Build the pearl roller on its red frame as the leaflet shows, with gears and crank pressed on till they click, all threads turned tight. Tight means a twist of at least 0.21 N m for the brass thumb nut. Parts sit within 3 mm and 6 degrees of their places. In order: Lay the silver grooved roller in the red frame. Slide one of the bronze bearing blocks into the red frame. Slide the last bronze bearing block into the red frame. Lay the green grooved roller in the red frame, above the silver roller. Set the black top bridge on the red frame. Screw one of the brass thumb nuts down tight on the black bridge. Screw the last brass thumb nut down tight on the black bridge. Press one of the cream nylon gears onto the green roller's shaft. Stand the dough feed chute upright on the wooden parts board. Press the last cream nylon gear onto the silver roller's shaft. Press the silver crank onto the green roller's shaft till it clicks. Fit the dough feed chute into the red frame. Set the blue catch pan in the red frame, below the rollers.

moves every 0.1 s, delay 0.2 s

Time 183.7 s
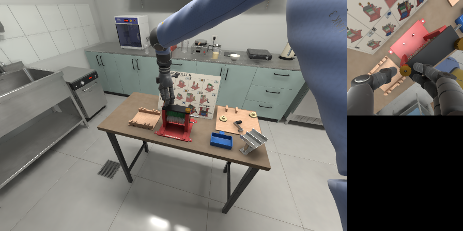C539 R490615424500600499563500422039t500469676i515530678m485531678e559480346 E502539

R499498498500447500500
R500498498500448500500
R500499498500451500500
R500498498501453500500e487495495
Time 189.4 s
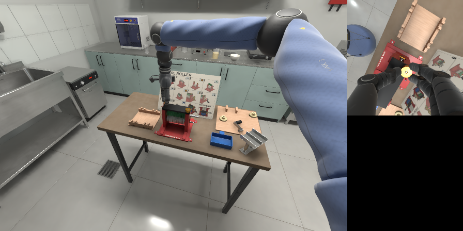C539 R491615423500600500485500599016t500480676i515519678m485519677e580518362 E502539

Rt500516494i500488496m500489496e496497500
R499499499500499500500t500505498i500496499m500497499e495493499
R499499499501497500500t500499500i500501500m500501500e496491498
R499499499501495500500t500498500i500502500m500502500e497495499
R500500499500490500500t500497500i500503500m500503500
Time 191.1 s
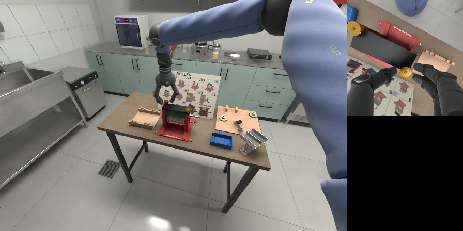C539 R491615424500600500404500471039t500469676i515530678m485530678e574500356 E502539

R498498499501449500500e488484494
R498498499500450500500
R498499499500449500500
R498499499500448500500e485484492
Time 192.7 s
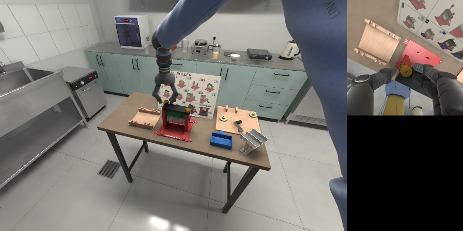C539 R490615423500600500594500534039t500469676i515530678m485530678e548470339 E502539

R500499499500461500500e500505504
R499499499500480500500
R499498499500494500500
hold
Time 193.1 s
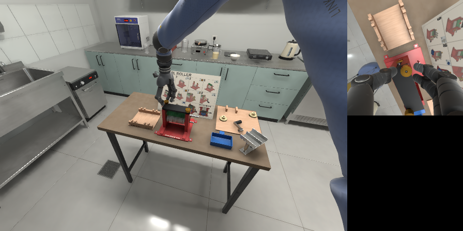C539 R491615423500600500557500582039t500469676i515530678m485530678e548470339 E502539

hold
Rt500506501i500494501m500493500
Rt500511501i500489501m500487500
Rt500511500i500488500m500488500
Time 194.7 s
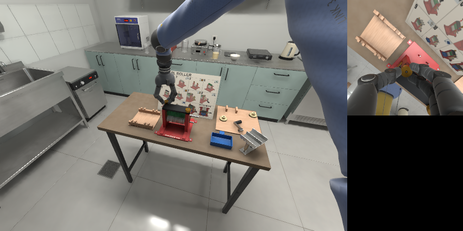C539 R490615423500600500598500520015t500480676i515520678m485517677e558478345 E502539

R499499500500551500500
R499499500500552500500
R500499499500552500500e510520511
R500499499500551500500
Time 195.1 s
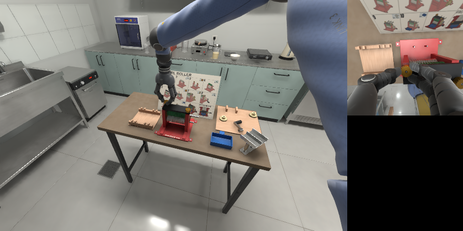C539 R490615424500600500582500443015t500480676i515520678m485517677e566487350 E502539

R500499499500551500500
R500499499499552500500t500522490i500483493m500486494
R500499498499552500500e507522510
R500499498500552500500i500483494m500486495
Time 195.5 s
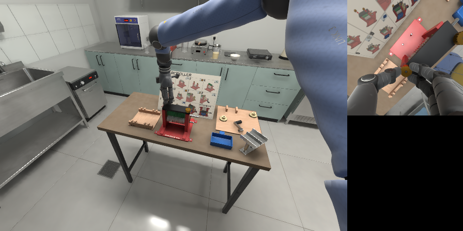C539 R491616424500600500518500402016t500480676i515519678m485517677e571495354 E502539

R500499498500550500500t500522490
R500499497500549500500e505519507
R500499497500549500500
R499499497500549500500
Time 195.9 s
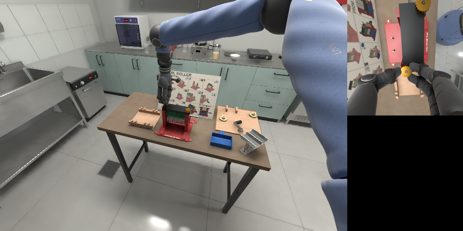C539 R491615424500600500444500417016t500480676i515519678m485517677e575503357 E502539

R499499497500549500500t500521491i500484494e503517506
R499500497500549500500
R499499497499549500500
R498499497499550500500e501516505
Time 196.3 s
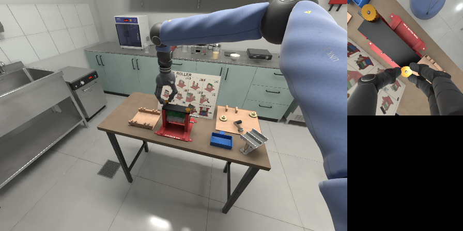C539 R491616424500600501402500478016t500480676i515519678m485517677e578510359 E502539

R498500497500548500500
R498500497500547500500t500519491m500487495
R498499497500547500500e500514504
R497499497500547500500e499508502
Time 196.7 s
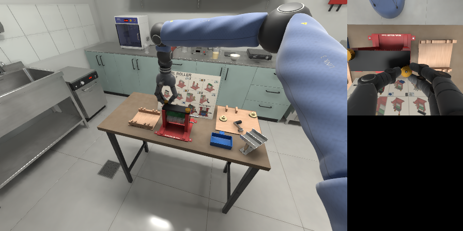C539 R491616423500600500414500551016t500480676i515520678m485517677e580517361 E502539

R497500498500547500500e498505501
R497499498500547500500t500521491i500483494m500486495e497503501
R497499498500539500500e497502501
R498500499500521500500
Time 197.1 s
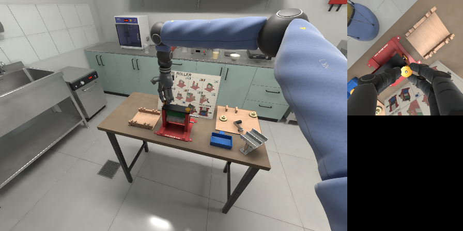C539 R491615423500600500468500595016t500480676i515519678m485517677e580518362 E502539

R498499499
hold
hold
Rt500513495i500489496m500491497e497498500
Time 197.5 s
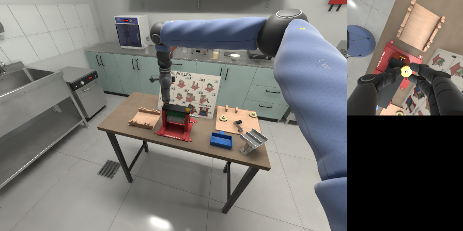C539 R491616423500600500487500599016t500480676i515520678m485517677e580518362 E502539

R498499499500499500500t500502499i500498499m500498499e496494499
R498499499500497500500t500499500i500501500m500501500e496492498
R498499499500494500500t500498500i500502500m500502500e496493498
R498500499500489500500t500497500i500503500m500504500e498500500
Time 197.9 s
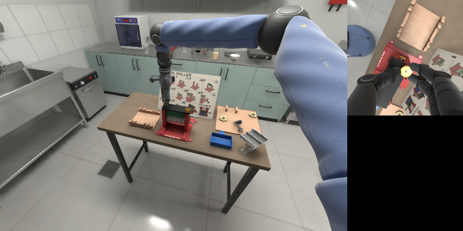C539 R491616423500600500485500599019t500478676i515521678m485518678e579515361 E502539

R498499499500482500500t500494500i500506500m500508500
R499499499500469500500t500490500i500508500m500512500
R500498499500458500500t500493500m500509500
R500498499500453500500m500505500
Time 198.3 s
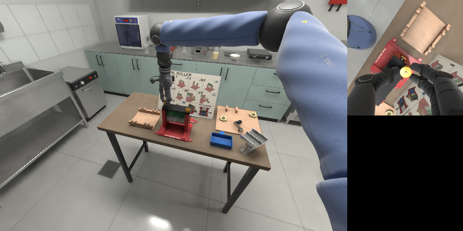C539 R491616423500600500456500590031t500472676i515526678m485526678e579513360 E502539

R499498500500452500500m500501500e493488497
R499499500500452499500
R499498500501452499500
R499499500501452500500e493487496
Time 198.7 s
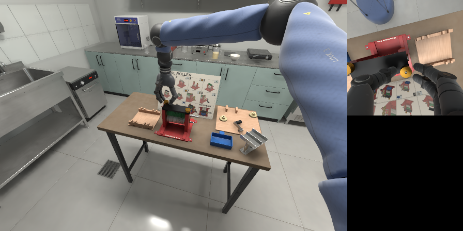C539 R491616423500600500408500538039t500468676i515530678m485531678e576507359 E502539

R499499500500452500500
R499498499500451500500
R498498499500450500500e490486495
R498498499500450500500
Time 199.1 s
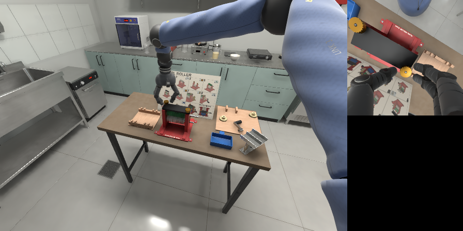C539 R491616424500600500406500465039t500468676i515530678m485531678e574501356 E502539

R498498499501450500500
R498498500501450500500e487484493
R499499499500450499500
R498498498500449499500
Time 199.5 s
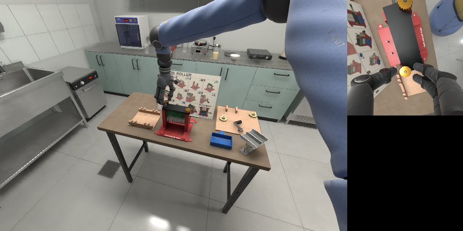C539 R491616424500600500457500410039t500468676i515530678m485531678e569493353 E502539

R498498499501450500500
R498499499501449500500e485484492
R499499498500449500500
R498498498500450500500
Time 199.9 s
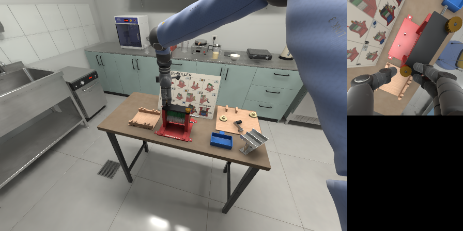C539 R490616424500600500533500406039t500468676i515530678m485531678e563484349 E502539

R498498498500450500500e482486490
R499498498500450500500
R499498498500450500500
R499498498501450500500
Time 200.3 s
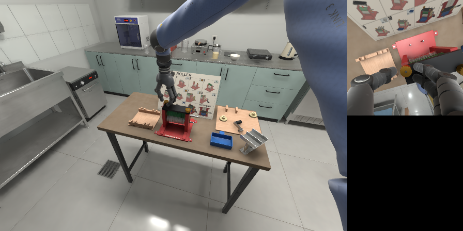C539 R490616424500600500590499456039t500468676i515530678m485531678e555477344 E502539

R499499498501450500500
R500498498500451500500
R500499498500453500500e492499499
R500498499500455500500e501504503
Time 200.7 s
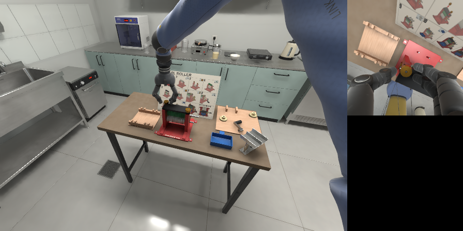C539 R490616423500600500595500531039t500468676i515530678m485531678e547471339 E502539

R500499499500455500500e502505504
R499499499500460500500e500504503
R499498498500477500500
hold
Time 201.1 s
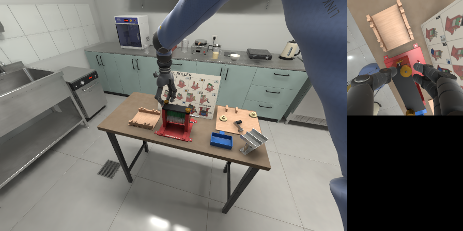C539 R491616423500600500556500583039t500468676i515530678m485531678e548471339 E502539

hold
hold
Rt500505500i500494500m500495500
Rt500511500i500488500m500489500
Rt500511500i500488500m500489500
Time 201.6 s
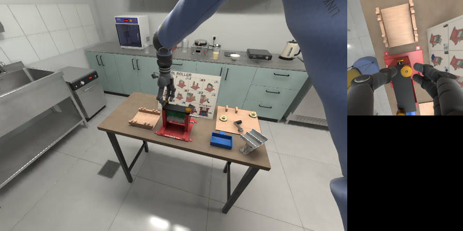C539 R491615423500600500550500586039t500468676i515530678m485530678e548470339 E502539

Rt500501500i500499500m500499500
Rt500506498i500495498m500496499
Rt500513494i500488495m500491496
R499499499500503500500t500511496i500490496m500492497e504507506
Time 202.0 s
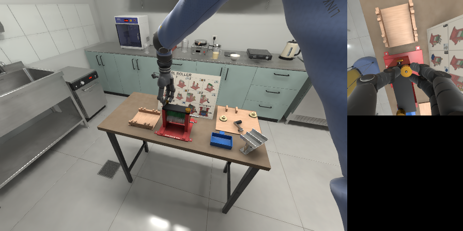C539 R491615423500600500551500586023t500477676i515522678m485522678e548470339 E502539

R499499499500511500500t500510496i500490497m500493498e510511509
R499498499500519500500t500513495i500488496m500491497
R499498499500526500500t500515494i500486495m500490497
R499499499500532500500
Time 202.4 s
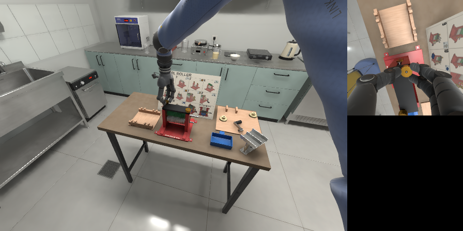C539 R491615423500600500560500580018t500479675i515520677m485519677e552472341 E502539

R499499499500541500500t500518493i500484495m500488496
R499499499500549500500t500521491i500482493m500486495
R499499499500552500500t500523489i500480492m500484494
R499499499500552500500t500525488i500479491m500484493
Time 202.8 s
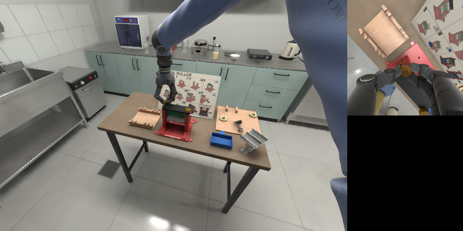C539 R491616423500600500593500536017t500480675i515520677m485518677e559478345 E502539

R499498499499552500500m500484494
R499499499499552500500
R500499499500552500500
R500498498500552500500e508520511
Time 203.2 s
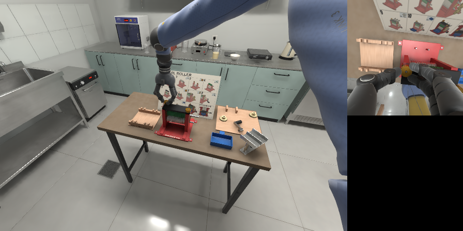C539 R490615424500600500591500458016t500480675i515519677m485517676e566487350 E502539

R500499498499552500500
R500499498499552500500
R500499498500551500500
R500499497500550499500e504519508
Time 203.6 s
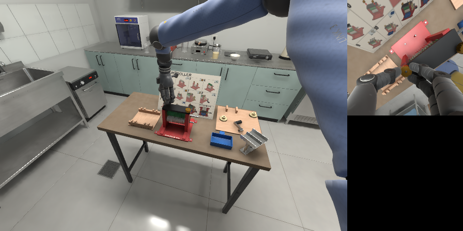C539 R491616424499600500533500406016t500479675i515519677m485517676e572495354 E502539

R500499497499550500500
R500499497499550500500
R500499497500550500500e502519508
R499499497500550500500
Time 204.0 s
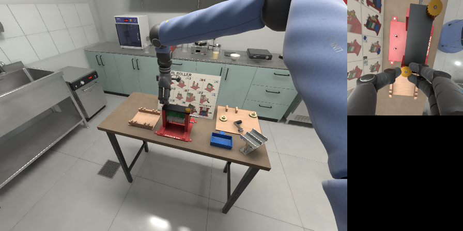C539 R491616424500600500458500409016t500480675i515519677m485517677e576503357 E502539

R499499496500549500500
R499499496499548500500e501517506
R499499497499548500500e500515505
R498499497500547500500
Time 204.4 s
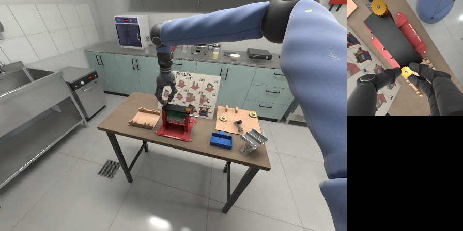C539 R491616424500600500407500463016t500480675i515519677m485518677e578510359 E502539

R498499497500547500500
R498499497500548500500e499514505
R498499498500547500500
R499499498500544500500e498506502
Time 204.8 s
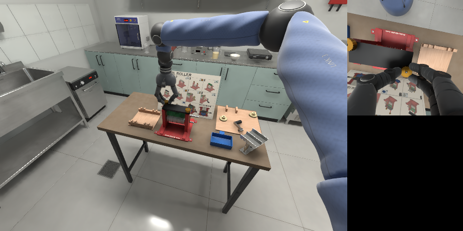C539 R491616423500600500406500534016t500480675i515519677m485518677e580516361 E502539

R500499499499543500500i500482493m500481492
R500499499500545500500e498506502
R501499500500547500500e499503501
R501499499500535500500
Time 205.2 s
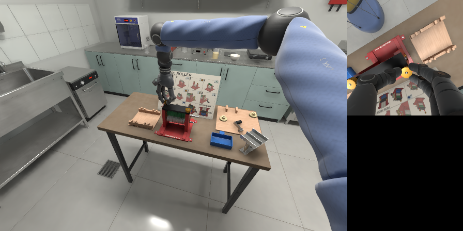C539 R491616423500600500448500585016t500481675i515517677m485521677e580518362 E502539

R501499499500516500500
Rt500523489i500485494m500478491
R503499500
Rt500522490i500486494
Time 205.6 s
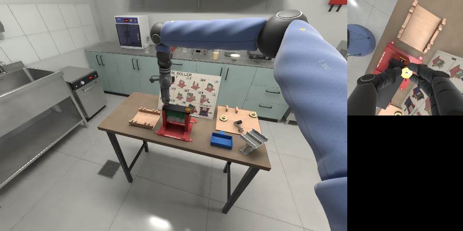C539 R491616423500600500485500599015t500481674i515516677m485521677e581519362 E502539

Rt500511496i500493498m500489497e496497500
Rt500499500i500500501m500500501e497492498
R503499500500500500500t500499500i500502500m500502500
Rt500498500i500503500m500503500e497492498
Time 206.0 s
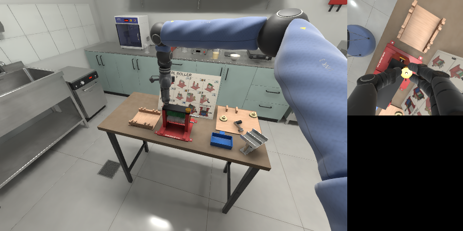C539 R491616423500600500485500599016t500480675i515516677m485522678e580516361 E502539

R503497500500499499500t500497500i500503499m500503499
R504492499t500494500i500507500m500504500e496487496
R511485500t500493501i500507500e501477492
R521477500500499499500t500496501i500506500e505465486
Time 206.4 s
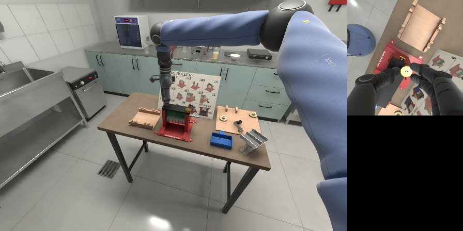C539 R492615423500600500484500599026t500476675i515524678m485525678e579512360 E502539

R533476501501498499500t500498501e510458481
R545481502501498498500i500501500e518465481
R552490503500497498500i500499500e526483487
R554501504500497498500e530497492
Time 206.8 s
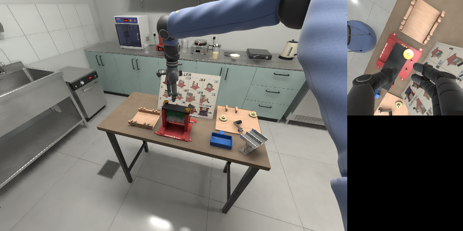C539 R506606424502600501482499598034t500472676i515529678m485527678e585495352 E502539

R554508504500498497500e530503493
R554510503500498497500e529505494
R552511502501497497500e529506493
R552511502501497497500e528506493
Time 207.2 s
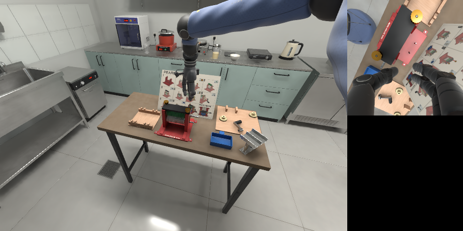C539 R531609426505600501479500598033t500471676i515528678m485527678e600494348 E502539

R554511503501498497500e527507493
R553510503501498497500e526506492
R553514503501497497500e525509493
R553517503e527514494
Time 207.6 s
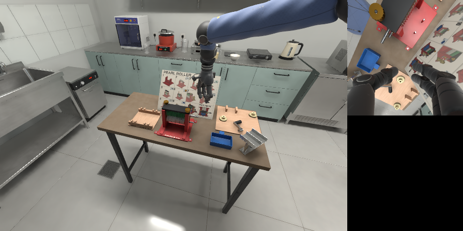C539 R555614428509600503475500597033t500471676i515528678m485527678e613496343 E502539

R553525503500498497500e529523496
R552535503501497497500e526527499
R544542502501498497500e520527501
R532542501501499498500e514526503
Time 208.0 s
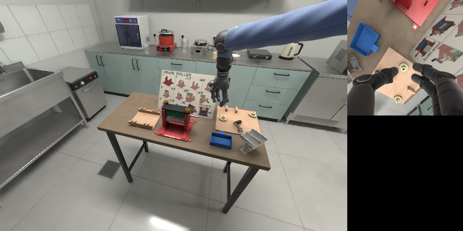C539 R579626430511599503471500596033t500471676i515528678m485527678e625503341 E502539

R517532500e507520504
R506518499e502514504
R500507499
R499502499
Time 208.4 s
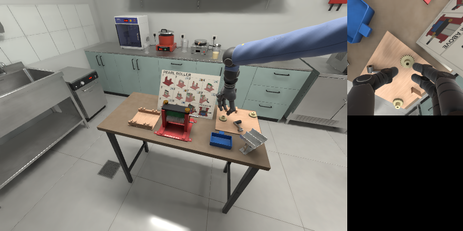C539 R588641430513599504470500595033t500471676i515528678m485527678e629511341 E502539

hold
R499499499
hold
hold
hold
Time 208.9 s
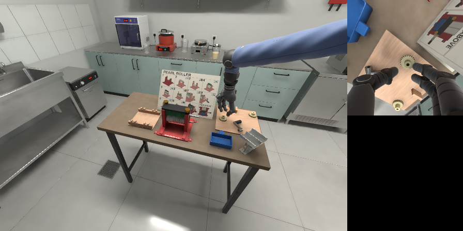C539 R588642431513599504470500595033t500471676i515528678m485527678e630511341 E502539

hold
hold
R498498499
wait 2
R499499499
R499504500t500502500i500499500m500499500e502513504
R499510501t500505499i500496499m500496499e505524506
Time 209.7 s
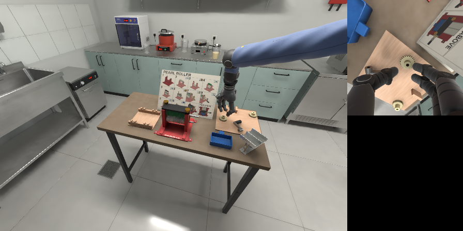C539 R588642431513599504470500595033t500471676i515528678m485527678e630511341 E502539

R500514501t500501500i500499500m500499500e503522506
R500514501t500499500m500501500e500515505
R499513500
R498513499
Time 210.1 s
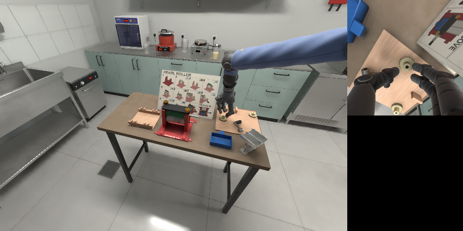C539 R588647431513599504470500595029t500474676i515526677m485525677e631519343 E502539

R499510499
R499505499
hold
hold
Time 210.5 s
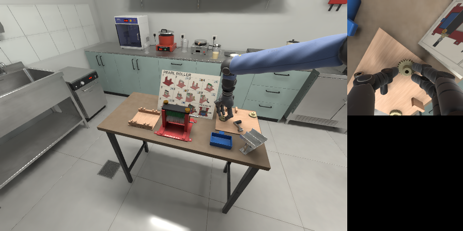C539 R588653431513599504470500595031t500473676i515526678m485527678e631522344 E502539

Rt500503501i500497501m500497501
Rt500510500i500489500m500489500
Rt500501500i500499500m500499500
Rt500508498i500492498m500494498
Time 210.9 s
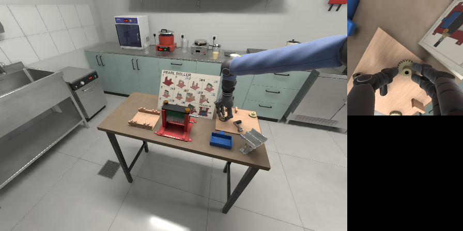C539 R588653432513599504470500595029t500474677i515525678m485526678e631522344 E502539

Rt500517493i500486495m500487495
Rt500527488i500478492m500479492
Rt500524488i500481493m500479492
Rt500522489i500485494m500478491
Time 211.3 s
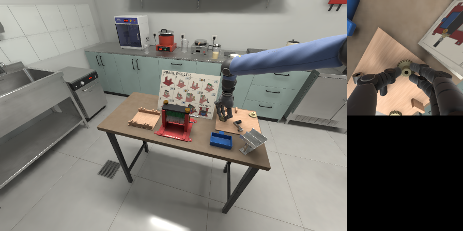C539 R588653431513599504470500595011t500484674i515515676m485519677e631522344 E502539

R499497498t500520490i500487495m500480492
R497489496499501503500t500515494i500491497m500484495
R493480493498503508500t500514494i500492497
R488474489496506515500t500515494i500490497m500483494
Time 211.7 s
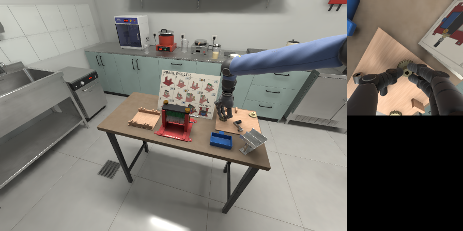C539 R588653431512599504470500595009t500485674i515514676m485519677e632521343 E502539

R484474484494508522500
R482483481494509526500t500518491i500488495m500481492e540520475
R481493480495510527500t500521490i500486494m500479491e544531472
R480497480496511528500e547540468
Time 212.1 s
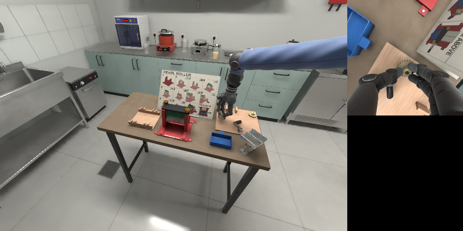C539 R582643426487599498480500598010t500484675i515514677m485519677e646525334 E502539

R480498479497511529500t500521490i500485494m500478491e546544464
R479498478499510530500i500486494e546548458
R480498478500510529500e544551455
R481499479501510528500e539549455
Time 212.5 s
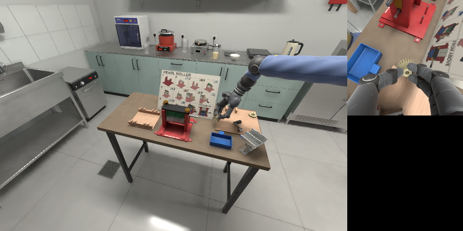C539 R572642417449586498496500600009t500485674i515514676m485519677e666541319 E502539

R482499480502510527500t500520491i500487495e533543456
R482499482503509525500e526539460
R483500482503508524500
R482500482503508523500t500519491m500479491
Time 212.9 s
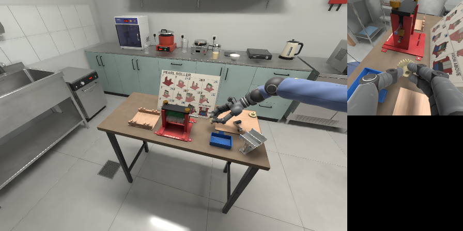C539 R563642409421560509510500599009t500485674i515514676m485519677e680559301 E502539

R481501484504508522500
R478503485505508522500t500518492i500488495
R475506488505507519500
R472509494504506514500e494530501
